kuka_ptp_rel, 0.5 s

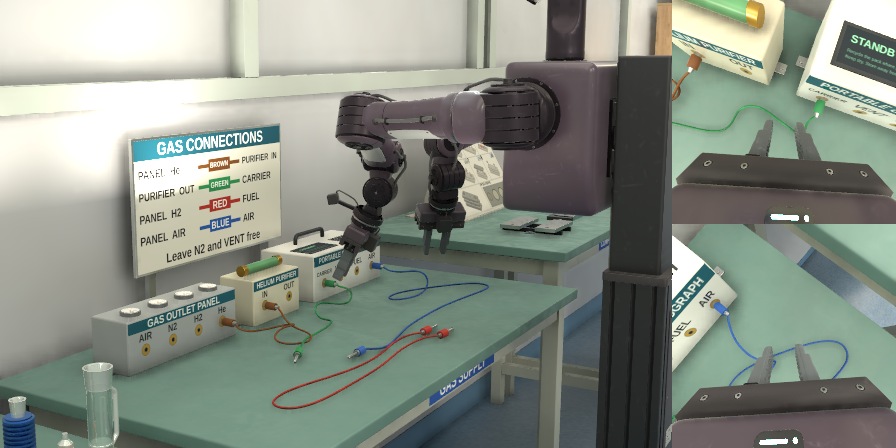R joints 90 58 -110 113 -77 -32 12, 466 -320 838, 29 -31 -91, -72 -69 0, 31. L joints 87 -2 -109 72 -70 -22 -1, 560 -37 824, 42 10 -90, 25 -97 1, 31. Torso joints 700. Base. Camera -529 1766 1307, 51 -84 -17, -85 -52 0

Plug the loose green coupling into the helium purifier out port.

R: PTP_REL {A1 0.43, A2 0.11, A3 -0.12, A4 0.24, A5 -0.21, A6 0.24, A7 0.13}
L: PTP_REL {A1 7.28, A2 5.73, A3 -9.94, A4 9.69, A5 -6.80, A6 11.12, A7 38.77}
SET_torso({t1 -2.1})
